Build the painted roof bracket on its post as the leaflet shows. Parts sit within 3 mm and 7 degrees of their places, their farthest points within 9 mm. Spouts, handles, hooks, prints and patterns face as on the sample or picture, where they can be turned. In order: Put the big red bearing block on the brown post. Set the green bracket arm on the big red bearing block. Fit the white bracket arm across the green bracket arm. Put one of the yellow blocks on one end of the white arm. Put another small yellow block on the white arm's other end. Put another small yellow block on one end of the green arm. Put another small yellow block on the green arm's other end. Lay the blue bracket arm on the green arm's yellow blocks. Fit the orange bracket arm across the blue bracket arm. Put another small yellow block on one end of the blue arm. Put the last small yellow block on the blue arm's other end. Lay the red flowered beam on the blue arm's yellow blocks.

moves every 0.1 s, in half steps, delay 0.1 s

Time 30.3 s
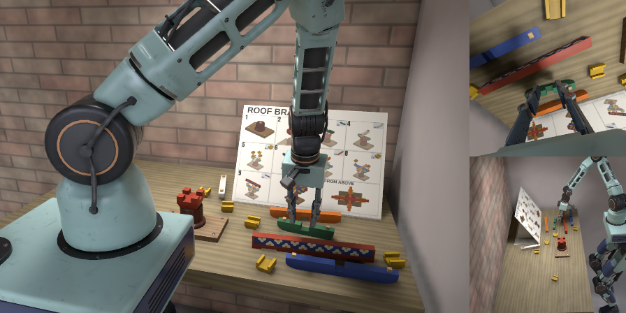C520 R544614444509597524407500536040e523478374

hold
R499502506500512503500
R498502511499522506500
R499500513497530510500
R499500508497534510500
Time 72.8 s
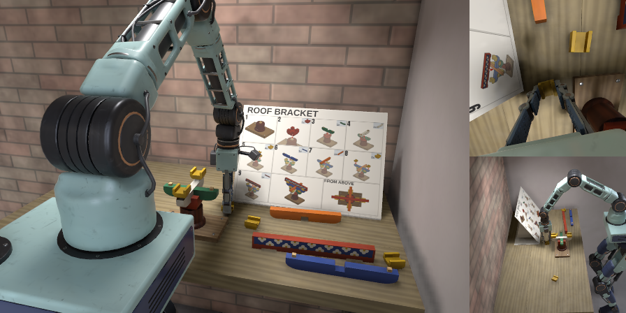C520 R495626485500600500493500400036e475487435

hold
R500490500
R500478500
R500460500
R500442500500502500500
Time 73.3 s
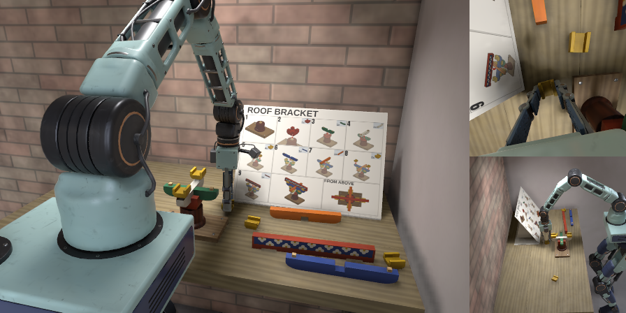C520 R495623485500600500493500400036e475485434

R500420500500504500500
R500408500500506500500e491448457
R502404499500506500500
R500402497498506501500
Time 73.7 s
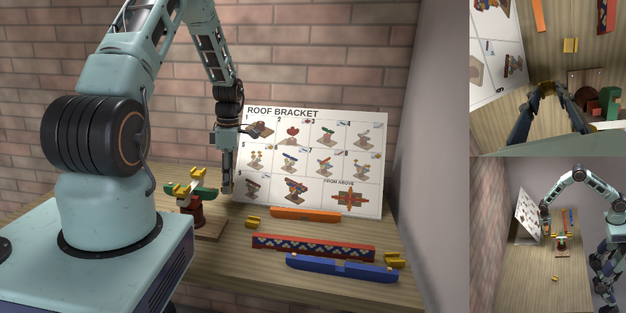C520 R495610485500600500490500400036e472476427

R489404495498506501500
R479408491499508498500
R459424478499508498500
R441444469498506501500
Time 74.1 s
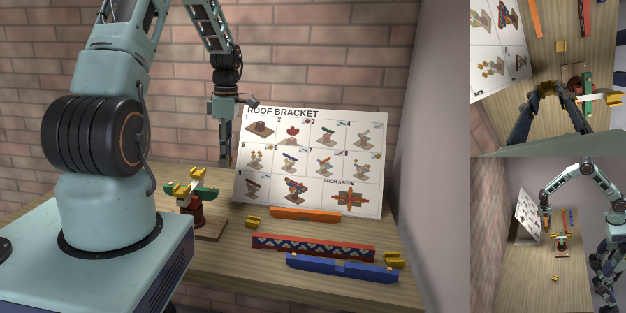C520 R493586484500600501485501401036e468465416

R423470462498506501500
R415490457497506500500
R414504456497506500500
R414510456500506500500
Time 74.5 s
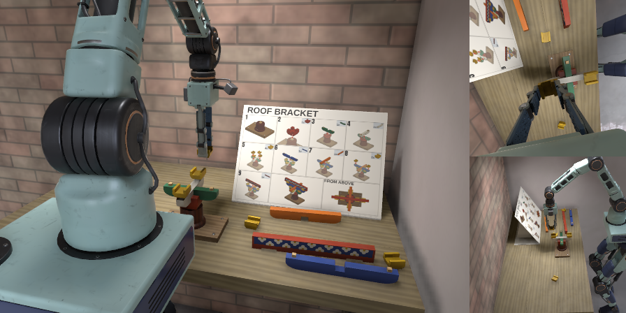C520 R477578476500600500480500402036e460457406

R425514460
R437516467498502501500
R456522480498502501500
R473526487
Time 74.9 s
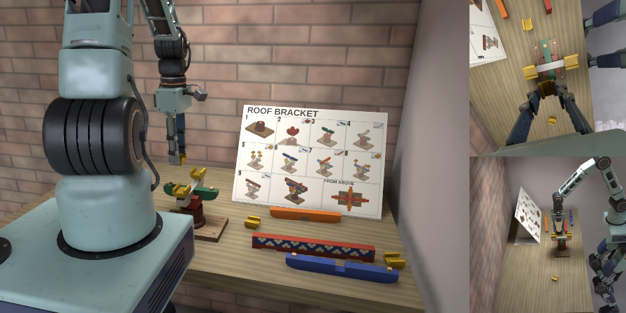C520 R460581467500600500476500403036e454454400

R485530493
R492532496
R496528498
R499520498
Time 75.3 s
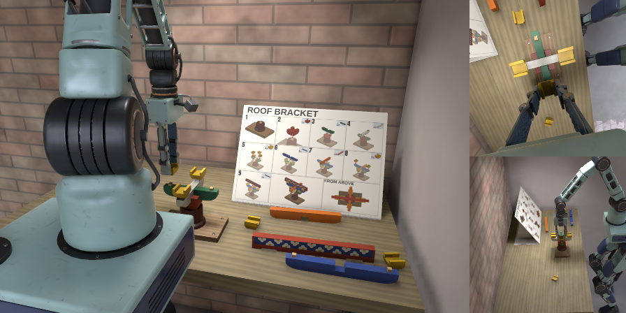C520 R456587465500600500476500403036e453456403

R500512500
R500504500
hold
hold
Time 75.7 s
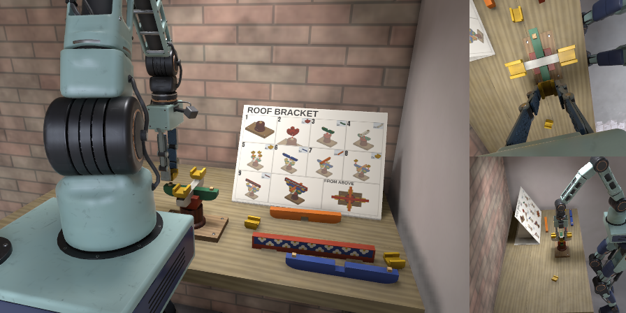C520 R456590465500600500476500403036e452456405

R502504499498502501500
R502510499
R502512499
R499512498
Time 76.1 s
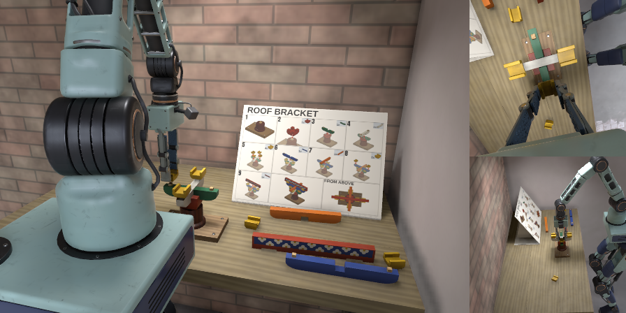C520 R456591465500600499475499403036e453457406

R499510498
R500508500
hold
R500502500
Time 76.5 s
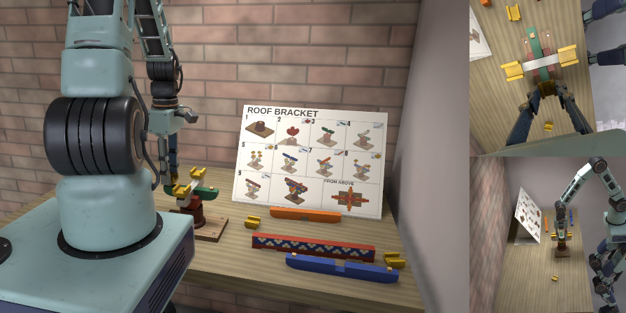C520 R456593465500600499475499403036e453458407

hold
R500500500
R500500500500500500515
hold
hold
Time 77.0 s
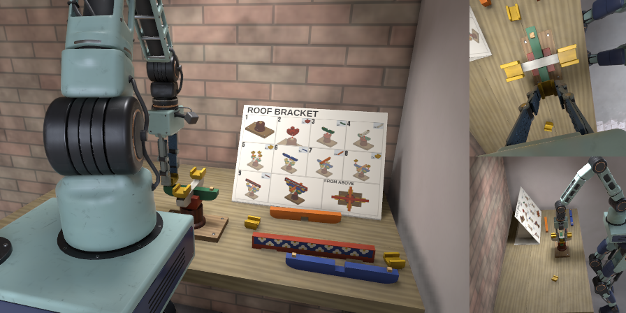C520 R456594465500600499475499403036e453458407

hold
R501498502
R501488502
R502476499
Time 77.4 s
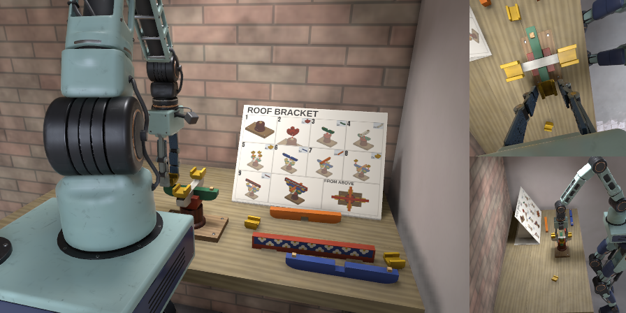C520 R456594465500600499475499403051e453458407

R506456498500502500500
R516442498500502500504
R540450498500504500500
R565470498
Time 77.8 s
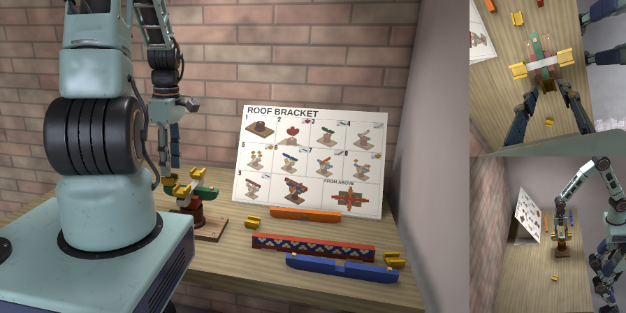C520 R457586465500600500474499403051e453454401

R585492498498504501500
R598508496500506500500
R606518493500506500500
R604518494502504499500
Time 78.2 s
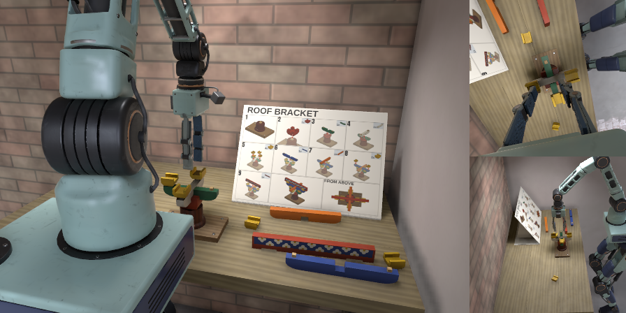C520 R476581464499600499471499404055e459454400

R604520497502504499500
R601526496502506499500
R593544495
R580564494
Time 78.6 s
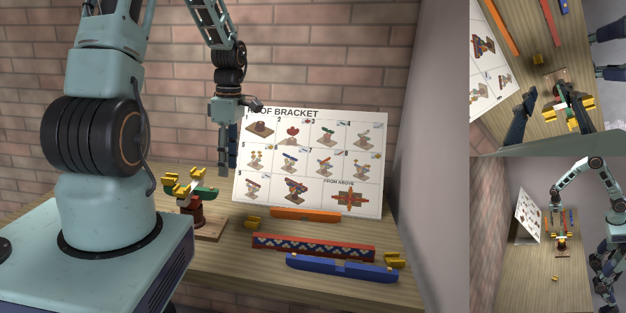C520 R499586463499600500467500406055e468458405

R558582498e552542544
R536592499
R514588499502502499500
R501576502
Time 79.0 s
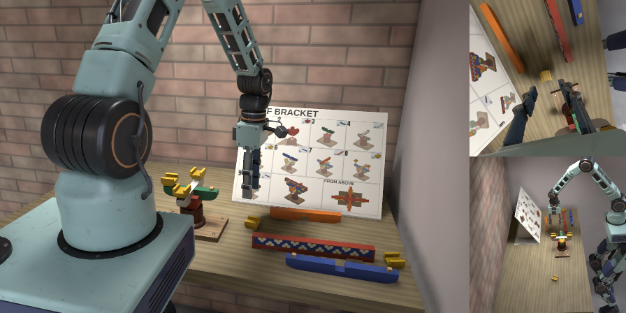C520 R512601462499600500467500406055e479467415

R497552500
R499532498
R500514500
R500504500500500500500
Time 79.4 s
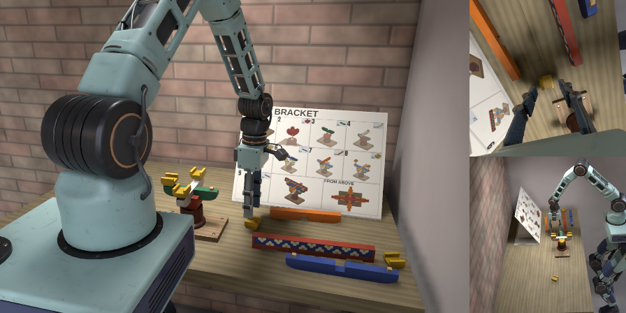C520 R513616462500600500466500406055e483474422

hold
hold
R501508502
R503518500
R503532500
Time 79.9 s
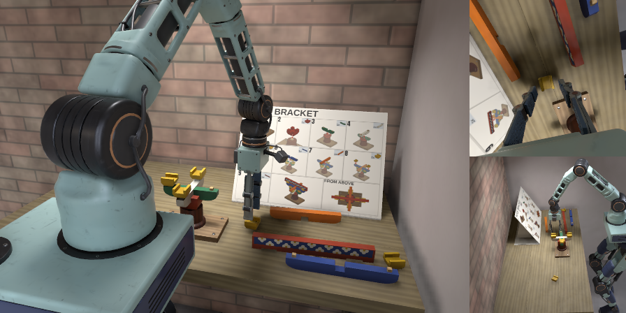C520 R513617462500600500466500406055e483475422

R503538500
R501534502
R501522502
R499512498
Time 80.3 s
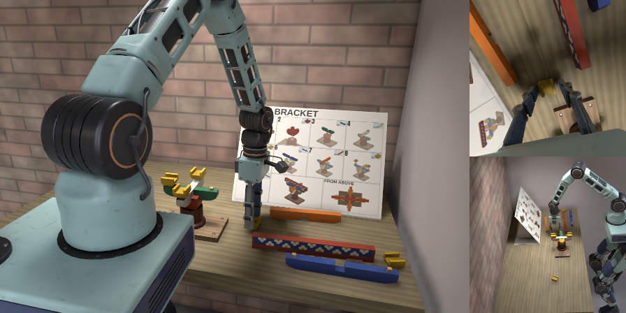C520 R514624462500600500466500406055e485480426

hold
hold
R500500500500500500473
hold
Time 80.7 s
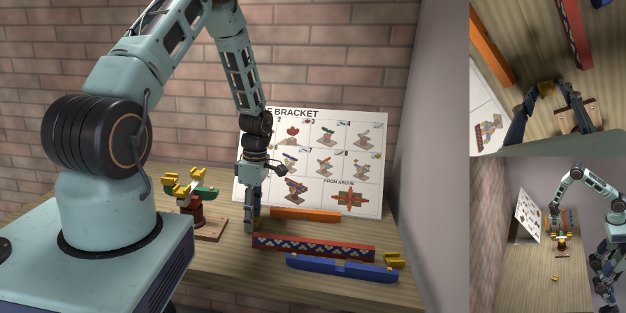C520 R513626462500600500466500406055e486481426

hold
hold
hold
hold
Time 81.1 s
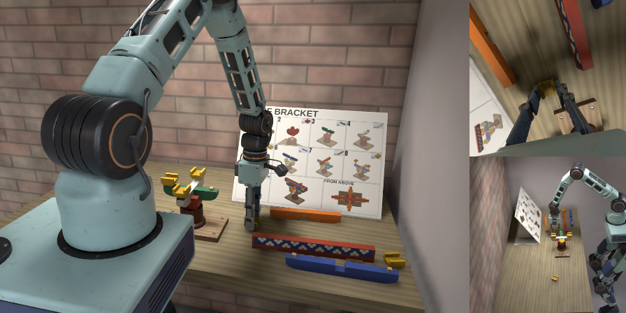C520 R513626462500600500466500406036e486481426

R500498500
R500490500
R500478500
R500460500500498500500
